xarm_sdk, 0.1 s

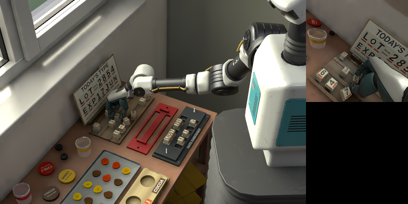R 460 -483 38, 4 13 -99, 95 -31 0, 15, tips 15 26 124, 15 68 125, 6 44 75, -10 40 66, -22 39 59. Base. Camera 333 821 1275, -1 -74 -67, -100 2 -1
arm.set_servo_cartesian([460.3, -482.9, 37.6, -179.8, -8.0, 71.8])
arm.set_gripper_position(134)
arm.move_thumb(15.2, 25.9, 124.4)
arm.move_index(15.4, 68.3, 125.0)
arm.move_middle(6.3, 43.9, 74.5)
arm.move_ring(-9.8, 40.2, 65.8)
arm.move_little(-21.5, 38.8, 59.2)
base.move(0.0, 0.0, 0.0)

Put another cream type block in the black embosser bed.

arm.set_servo_cartesian([460.5, -482.8, 37.1, -179.8, -8.0, 71.8])
arm.set_gripper_position(82)
arm.move_thumb(15.2, 30.9, 124.4)
arm.move_index(15.4, 65.3, 125.0)
arm.move_middle(6.3, 43.4, 74.3)
arm.move_ring(-9.8, 40.1, 65.8)
arm.move_little(-21.3, 38.8, 59.3)
